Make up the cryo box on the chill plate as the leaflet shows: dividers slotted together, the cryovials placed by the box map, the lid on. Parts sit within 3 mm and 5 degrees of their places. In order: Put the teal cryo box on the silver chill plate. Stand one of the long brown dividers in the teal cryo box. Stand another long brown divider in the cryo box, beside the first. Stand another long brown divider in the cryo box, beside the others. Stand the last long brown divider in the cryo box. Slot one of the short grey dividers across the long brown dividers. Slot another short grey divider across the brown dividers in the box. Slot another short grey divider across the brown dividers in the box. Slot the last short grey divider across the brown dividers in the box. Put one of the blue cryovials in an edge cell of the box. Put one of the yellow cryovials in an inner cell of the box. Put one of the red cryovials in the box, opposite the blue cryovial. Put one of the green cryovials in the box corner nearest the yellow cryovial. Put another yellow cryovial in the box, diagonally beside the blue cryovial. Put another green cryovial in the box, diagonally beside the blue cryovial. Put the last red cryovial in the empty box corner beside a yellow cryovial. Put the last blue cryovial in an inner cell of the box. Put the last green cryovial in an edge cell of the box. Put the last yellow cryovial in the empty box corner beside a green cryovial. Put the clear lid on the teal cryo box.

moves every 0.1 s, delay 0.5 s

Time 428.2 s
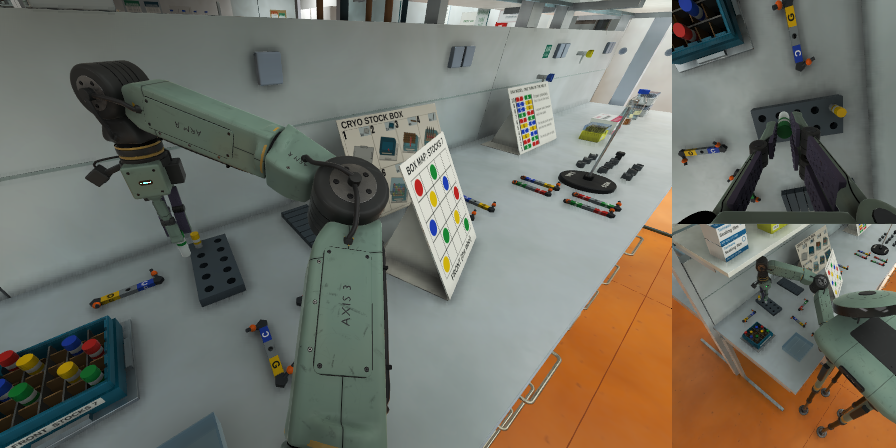C535 R419578349501600500463500593016e501546326

R468501458499492500500
R468503458499492500500
R469507460500493501500
R479515473500495501500
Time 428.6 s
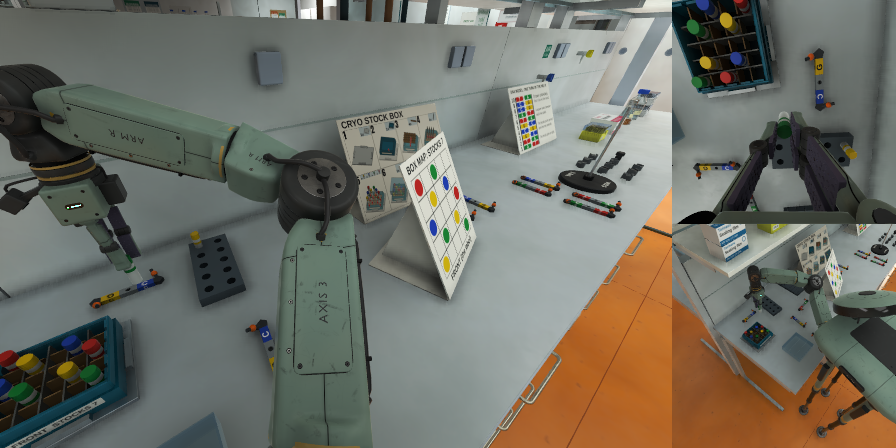C535 R405578331501600500453500588016e491544325

R490521487
R497517497
R500509500
hold
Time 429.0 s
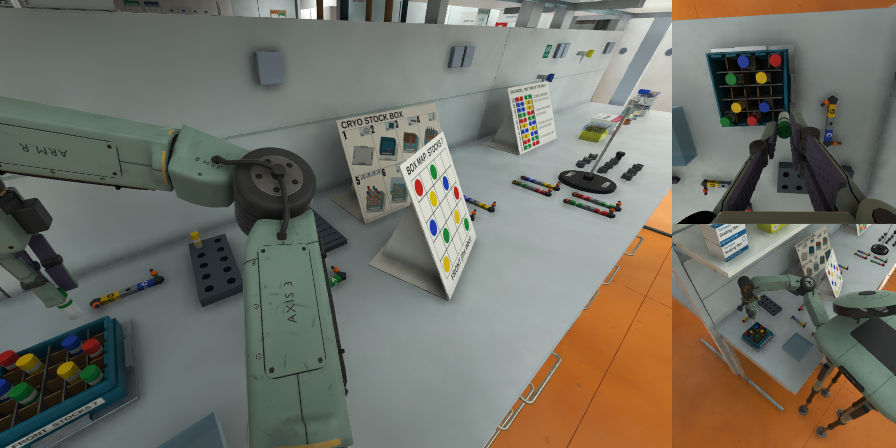C535 R392580313501600500443500582016e477543323

R500501500
hold
hold
R500504500
